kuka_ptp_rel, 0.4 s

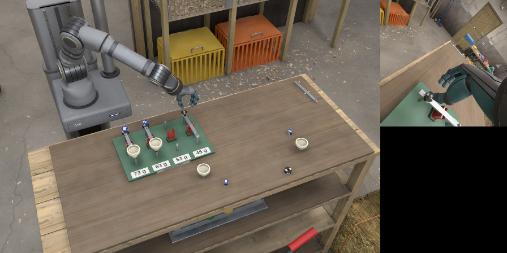R joints -6 25 41 98 19 40 -64, 364 367 121, 0 0 -100, -3 100 0, 24, tips 13 21 105, 20 58 106, 5 58 105. Torso joints 532. Base. Camera 1419 -42 1160, -65 26 -72, 38 93 -1

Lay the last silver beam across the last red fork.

PTP_REL {A1 0.03, A2 -0.07, A3 0.10, A4 0.01, A5 -0.06, A6 0.12, A7 -0.25}
GRIP(24.0)
